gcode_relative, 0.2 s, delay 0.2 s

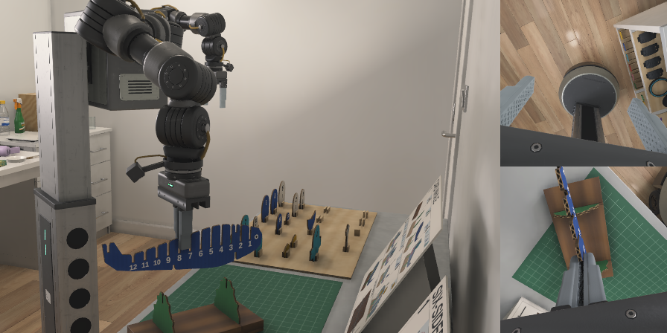R -141 -753 184, 0 0 -100, 2 100 0, 3. L 500 168 333, 0 0 -100, 0 -100 0, 110. Base. Camera -604 -1583 515, 58 79 -20, 81 -59 3

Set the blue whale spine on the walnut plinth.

T1 G91 G1 X-0.3 Y0.3 Z-6.1 A0.0 B0.0 C0.0 S0.4
